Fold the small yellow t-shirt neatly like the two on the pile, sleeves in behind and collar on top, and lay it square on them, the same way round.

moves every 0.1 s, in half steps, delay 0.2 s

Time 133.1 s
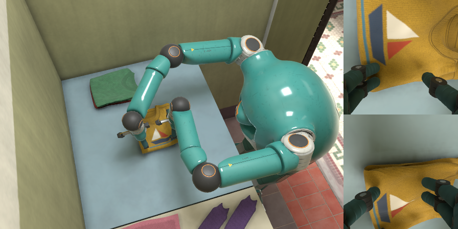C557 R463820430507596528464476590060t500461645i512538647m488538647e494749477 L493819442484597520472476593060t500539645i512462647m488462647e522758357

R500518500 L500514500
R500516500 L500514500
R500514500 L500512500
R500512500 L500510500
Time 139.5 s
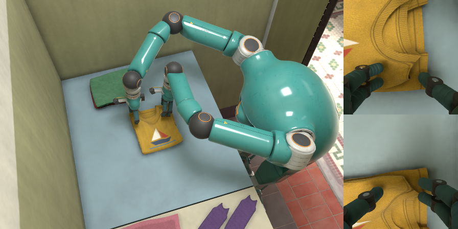C557 R453824459496600495477504597049t500466645i512533646m488533646e496747521 L485823469480597489486509599050t500534645i512467647m488467646e521757405

R497522501 L502520501499500497500
R499520502498500499500 L502516501498500499500
R499514502 L502514501498500499500
R499508502 L502508501
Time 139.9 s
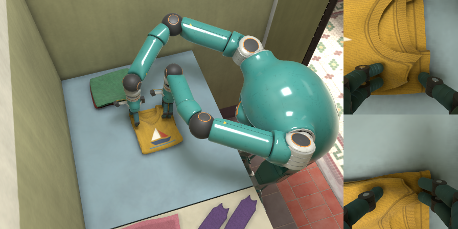C557 R453829459497600494477505597050t500466645i512533646m488533646e495749521 L486827469482598488486510599050t500534645i512467647m488467646e521759406

hold
Rt500500501
L500504500
Rm500501501
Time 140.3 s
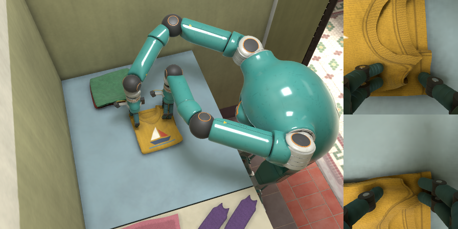C557 R453830459497600494477506597049t500466646i512533646m488532647e495750521 L486828469482598488486510599050t500534645i512467647m488467646e521760406

hold
Rm500502501
R500506500t500499500 L500506500t500501500
hold
hold
Lm500501501
Lt500501501
hold
Rm500502500
Rt500499499
Rm500503500
Lt500502500m500501500
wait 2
R498504499t500500501i500499500m500501501 L501506498t500499500i500502500m500503499
R499504497t500504501i500496501m500496501 L502506496t500495500i500505500m500506500
R500504496 L501506494
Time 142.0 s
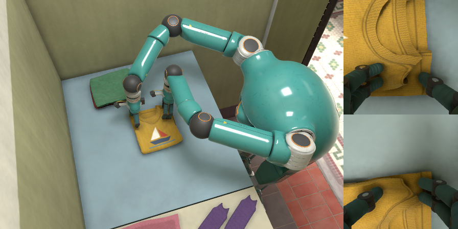C557 R453831459497600494477505597050t500466645i512533646m488533646e495750521 L486829469482598488486510599050t500534645i512467647m488467647e521760406

R501506494t500505500i500495500m500495500 L501506494t500495500i500505500
R501506494t500505500i500494500m500495500 L501506494t500495500i500505500m500505500
R501506494t500505500i500494500m500495500 L501506494t500495500i500505500m500505500
R501504494t500505500i500495500m500495500 L501506494t500495500i500505500m500505500
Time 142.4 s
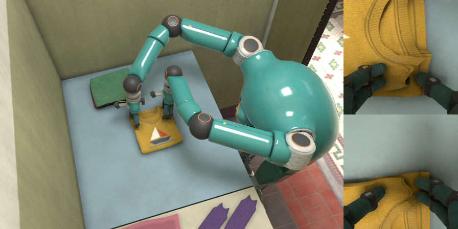C557 R453831458497600494477505597042t500470645i512528647m488530646e495750520 L486829468482598488486510599041t500529645i512472647m488471647e521760405

R501504494t500505500i500494500m500495500 L501506494t500495500i500505500m500505500
R501506494t500505500i500494500m500495500 L501506494t500495500i500505500m500505500
R501504494t500505500i500494500m500495500 L501506494t500495500i500505500m500505500
R503504495t500505500i500494500 L501506494t500495500i500505500m500505500
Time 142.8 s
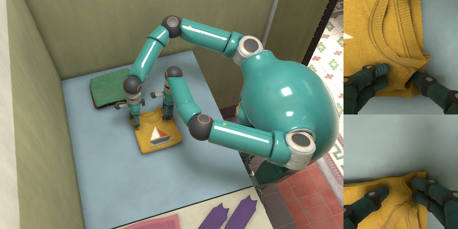C557 R453831457497600494477505597031t500476645i512522647m488525646e495750519 L486829467482598487487510599030t500524645i512478647m488476647e520759404

R503504495t500505500i500494500m500496500 L501506494t500495500i500506500m500505500
R500504496t500505500i500494500m500496500 Lt500495500i500506500
R500504496t500505500i500494500 L502506496t500495500i500506500m500504501
R500504496t500505500i500494500m500496501 L501506494t500495500i500506500m500504501
